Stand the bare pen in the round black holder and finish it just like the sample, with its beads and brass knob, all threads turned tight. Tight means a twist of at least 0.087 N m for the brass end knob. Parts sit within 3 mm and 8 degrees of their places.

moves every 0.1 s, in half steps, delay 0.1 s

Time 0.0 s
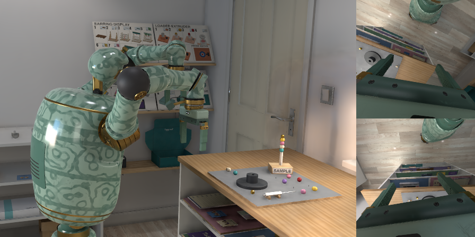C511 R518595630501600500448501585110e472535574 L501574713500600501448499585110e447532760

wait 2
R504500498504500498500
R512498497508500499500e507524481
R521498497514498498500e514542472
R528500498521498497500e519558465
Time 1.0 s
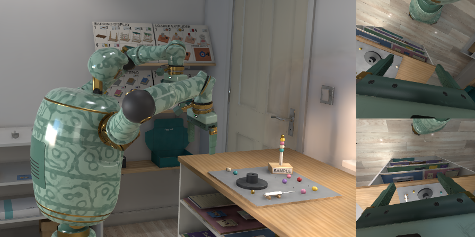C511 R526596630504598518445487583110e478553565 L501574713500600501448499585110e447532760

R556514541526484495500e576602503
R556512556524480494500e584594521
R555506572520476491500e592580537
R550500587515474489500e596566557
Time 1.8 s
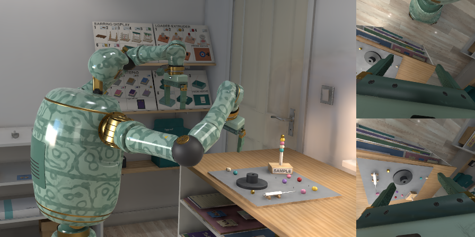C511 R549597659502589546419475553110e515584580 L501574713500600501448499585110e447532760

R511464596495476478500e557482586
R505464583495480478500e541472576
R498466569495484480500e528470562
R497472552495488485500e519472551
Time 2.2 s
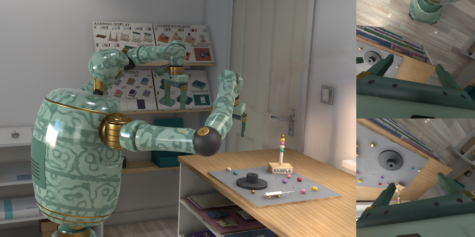C511 R553590680508590543408490538110e528580599 L501575713500600501448499585110e447532759

R499480536495492489500e512480536
R498486521499494492500e506486524
L500500500
R498496501
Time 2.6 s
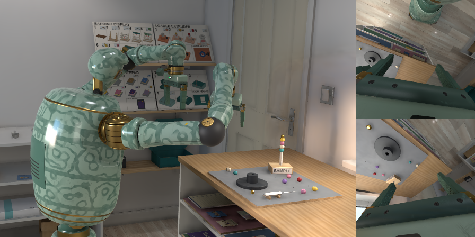C511 R552586689513591540405500532110e531576607 L501575713500600501448499585110e447532760

hold
hold
hold
R497486497e495480494 L497486497e497492497
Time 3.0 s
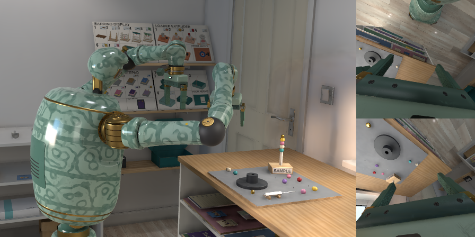C511 R552585689513591540405500531110e530576607 L501575713500600501448499585110e447531760

R495468498e489456490 L495468498e492474493
R495450498e485440491 L495454498e488460488
R496446500e486440498 L495448498e489456485
R498452501e488446499 L498452501e492458486
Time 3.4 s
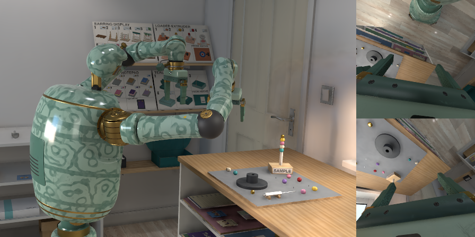C511 R552579688513590540405500531110e529568606 L500568713500600501448499585110e445527758

R503462501e488452499 L503462503e493462490
R503476501e491462495 L503476501e498470496
R501492502 L502492499
R500500500
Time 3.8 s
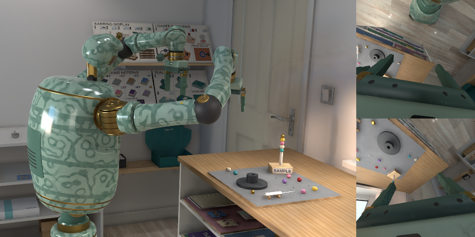C511 R552571689513591540405500531110e526557606 L500560713500600501448499585110e444518756

hold
hold
hold
hold
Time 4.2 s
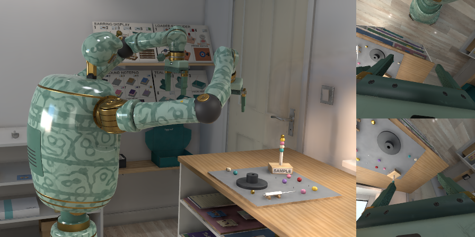C511 R552571689513591540405500531110e526557605 L501561713500600501448499585110e444518756

L498498501 B502497500
B505493500
B508490500
B511486499
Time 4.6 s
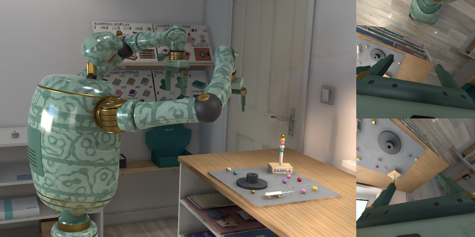C511 R553571688513591540405500531110e528557605 L502560712500600500448500585110e445518755

B514483499
B516480500
B519476500
B521474500
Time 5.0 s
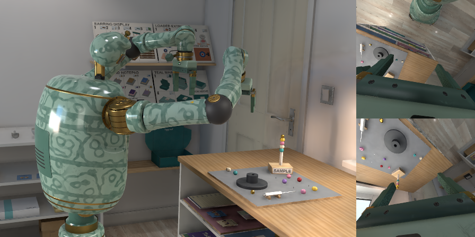C511 R562571685513591540405500531110e536557602 L511560709500600501448499585110e454518752

B522472499
B524469499
B525468499
B526467499
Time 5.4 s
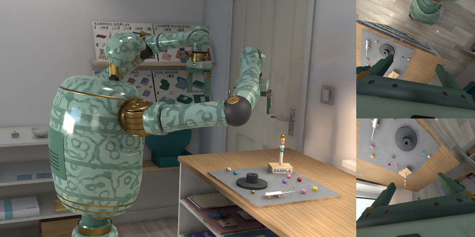C511 R577571679513591540405500532110e550557596 L525560704500600500448499585110e469518747

B526466499
B526467500
B526467500
B526467499
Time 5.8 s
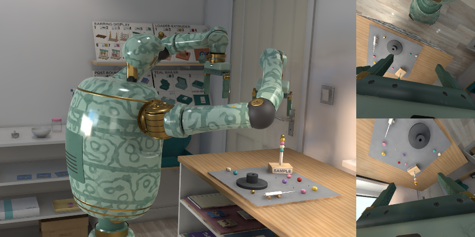C511 R592571673513591540405500532110e567557590 L540560698500600501448499585110e486518741

B525469499
B523471499
B521473499
B519476500
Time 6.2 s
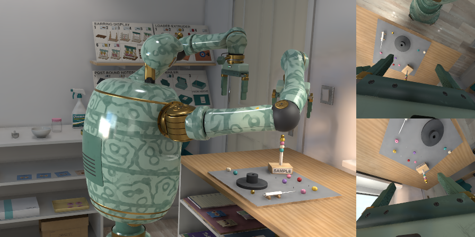C511 R608571667513591540405500532110e583557583 L557560692500600501448499586110e502518735

B517479500
B514482499
B512485499
B509488500
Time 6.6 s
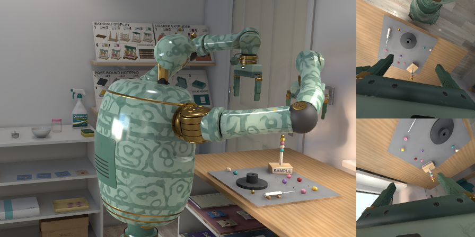C511 R621571662513591540405500532110e594557579 L570560687500600501448499586110e513518730

B506492500
B503496500
hold
hold
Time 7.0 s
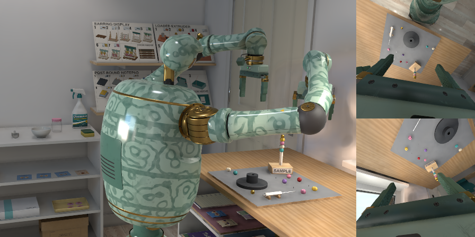C511 R625571660513591540405500532110e598557577 L574560685500600501448499586110e517518729

hold
hold
R495510498497504503460 L497514503500500500460
R489522494493508508460 L494534511500500500460
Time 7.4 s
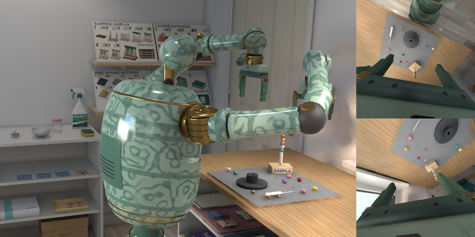C511 R625571660514591540405500532110e598557577 L574560685500600501448499586110e517518729

R481540491486514513460 L491562519500500500460
R475556487480520518464 L488584527500500500460
R471566485476524520500 L487596530
R470566483476524520500 L486602533
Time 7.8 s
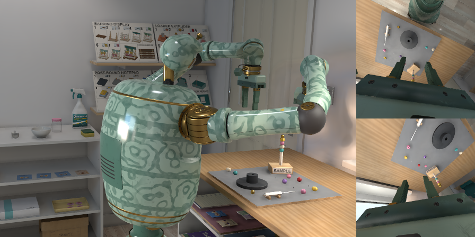C511 R622578659510594533408496540040e598557577 L573570688500600501448499586050e518524737

R468566484477524522500 L485602531
R468566484477524522500 L485602531
R468566484477524522500 L485604531
R468564484477524522500 L486604533
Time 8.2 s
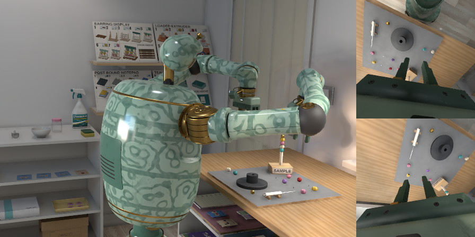C511 R616592655500599515419491557034e599558579 L570592695500600501449499586033e520535748

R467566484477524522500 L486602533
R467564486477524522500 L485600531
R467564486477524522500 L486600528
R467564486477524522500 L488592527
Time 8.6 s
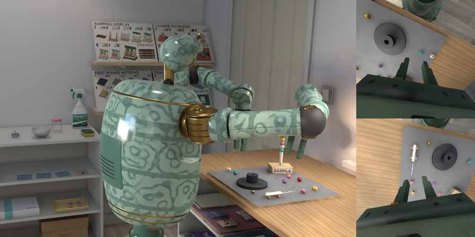C511 R609608651484599498434491575034e600561582 L567617703500600501449499586033e520547755

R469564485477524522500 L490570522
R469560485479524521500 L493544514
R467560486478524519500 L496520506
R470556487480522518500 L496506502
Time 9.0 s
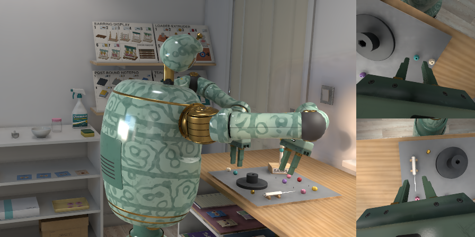C511 R602622648467594487450495586034e601565585 L566633707500600500449499586033e520555759

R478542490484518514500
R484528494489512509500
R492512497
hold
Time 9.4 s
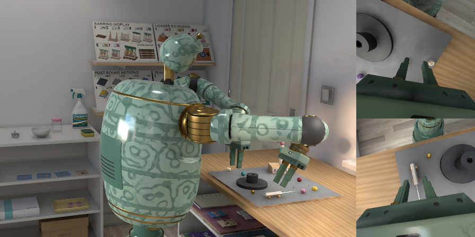C511 R597632646456587480462502593034e602569588 L565634708500600501449499586033e520556759

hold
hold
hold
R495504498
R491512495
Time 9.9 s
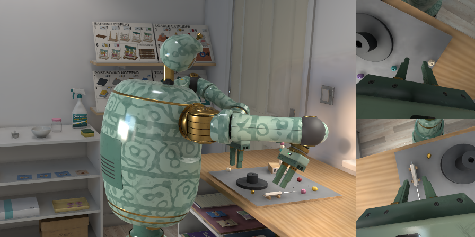C511 R597633646455587480463502593034e602569588 L565634708500600501449499586033e520556759

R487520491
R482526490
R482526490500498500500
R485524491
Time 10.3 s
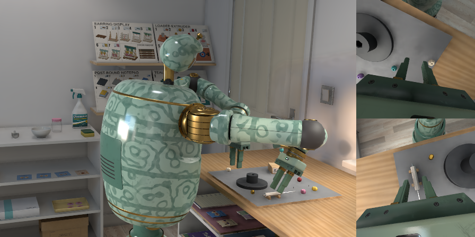C511 R594637644455587480462502593034e602571587 L565634708500600501449499586033e520556759

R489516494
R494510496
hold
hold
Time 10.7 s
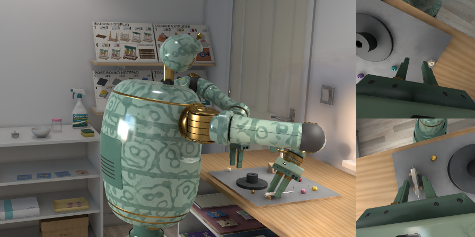C511 R592641643455587480462502592034e602573586 L565634708500600501449499586033e520556759

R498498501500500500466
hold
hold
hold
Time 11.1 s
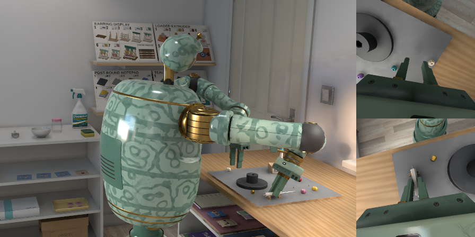C511 R592641644455587480462502592012e602574586 L565634708500600501449499586033e520556759

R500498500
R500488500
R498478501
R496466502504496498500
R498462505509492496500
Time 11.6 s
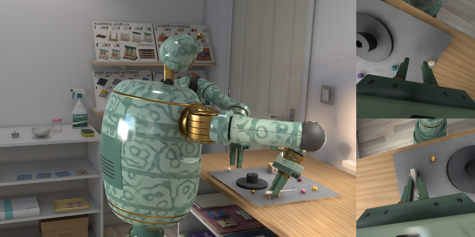C511 R592638644455587480462502592012e602572586 L565634708500600501449499586033e520556759

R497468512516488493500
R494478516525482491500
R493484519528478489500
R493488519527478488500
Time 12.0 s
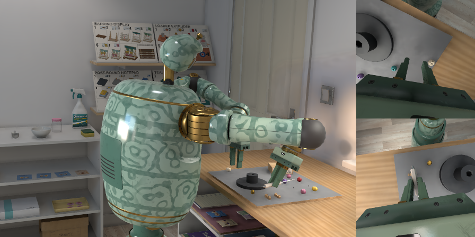C511 R591633646460590485455495589012e601570582 L565634708500600501449499586033e520556759

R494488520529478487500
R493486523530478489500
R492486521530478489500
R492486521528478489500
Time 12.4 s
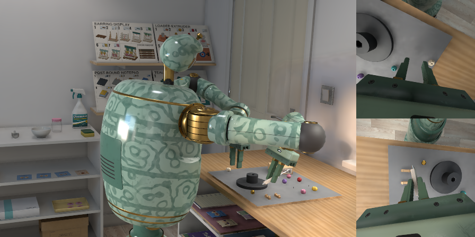C511 R590629651471596501438480576012e600572578 L565634708500600501449499586033e520556759

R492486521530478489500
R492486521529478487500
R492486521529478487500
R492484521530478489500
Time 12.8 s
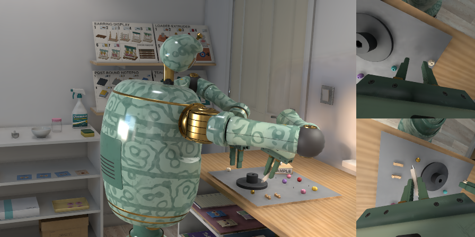C511 R589627655477596515426473561012e598574573 L565634708500600501449499586033e520556759

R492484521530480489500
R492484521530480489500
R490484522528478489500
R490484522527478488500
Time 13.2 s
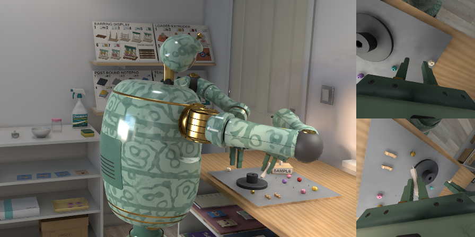C511 R587624661482592534413469539012e596576569 L565634708500600501449499586033e520556759

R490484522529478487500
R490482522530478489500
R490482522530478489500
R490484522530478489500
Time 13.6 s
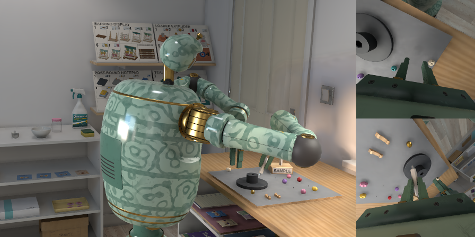C511 R585620666482585549406471517012e593578565 L565634708500600501449499586033e520556759

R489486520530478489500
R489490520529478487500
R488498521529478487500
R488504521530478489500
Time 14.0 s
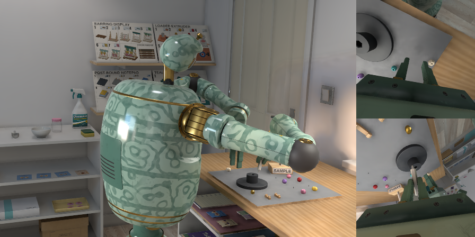C511 R583618670480576562403477497012e591581562 L565634708500600501449499586033e520556759

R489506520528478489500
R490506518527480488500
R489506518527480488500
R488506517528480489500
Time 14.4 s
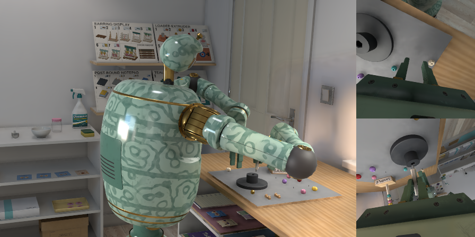C511 R580619674474564573404488477012e590586561 L565634708500600501449499586033e520556759

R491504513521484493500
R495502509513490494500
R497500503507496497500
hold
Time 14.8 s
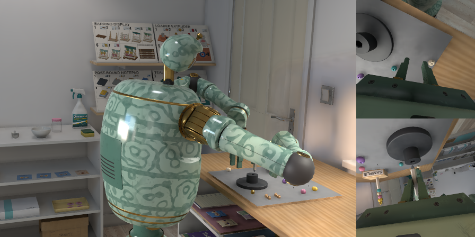C511 R578620678468552579407500462012e588590562 L565634708500600501449499586033e520556759

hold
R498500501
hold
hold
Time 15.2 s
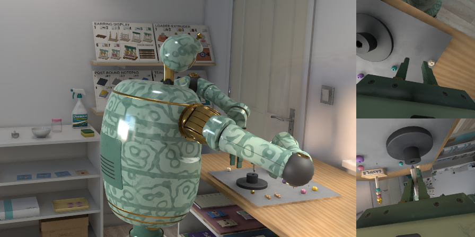C511 R578620678468551580407501462012e588591561 L565634708500600501449499586033e520556759

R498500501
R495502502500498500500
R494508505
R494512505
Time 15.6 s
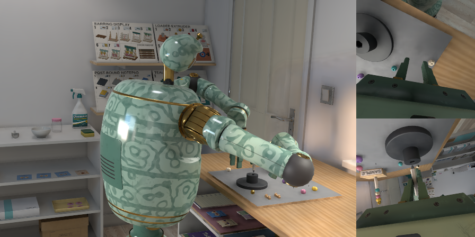C511 R577621678467551579408501461012e588591562 L565634708500600501449499586033e520556759

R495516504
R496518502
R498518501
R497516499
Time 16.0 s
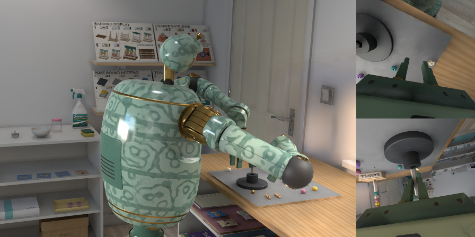C511 R577625679467551579408501461012e588593563 L565634708500600501449499586033e520556759

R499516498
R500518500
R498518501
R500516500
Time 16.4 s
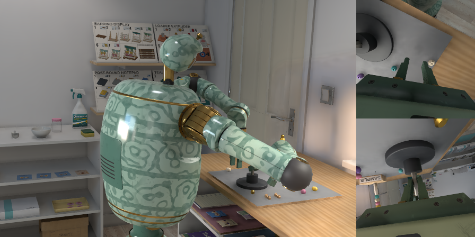C511 R577628679467551579408501461012e588595563 L565634708500600501449499586033e520556759

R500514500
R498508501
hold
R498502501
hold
